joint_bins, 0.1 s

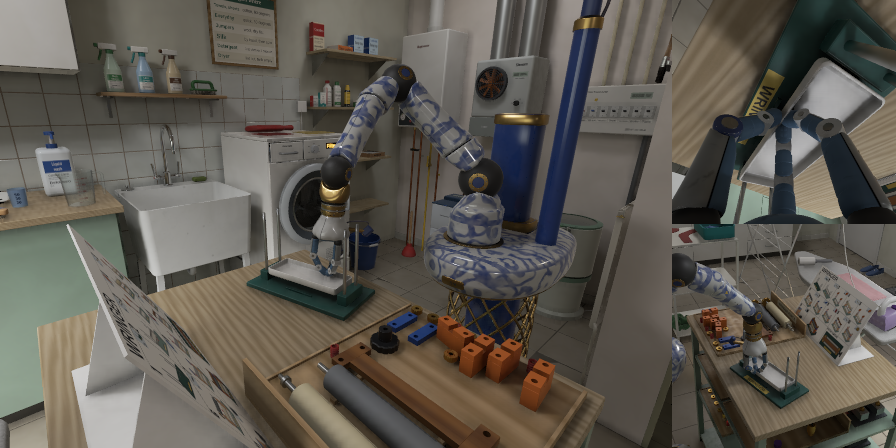R joints 71 40 53 118 -50 42 1, 433 -198 52, 8 -3 -100, 97 23 7, 0, tips 0 -10 145, 4 3 145, -6 3 145. Torso joints 568. Base. Camera 999 416 444, -66 -68 -30, -72 69 1

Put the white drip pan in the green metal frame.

127 129 127 129 127 127 129 38 128 128 128 128 128 128 128 128 128 128 128 128 128
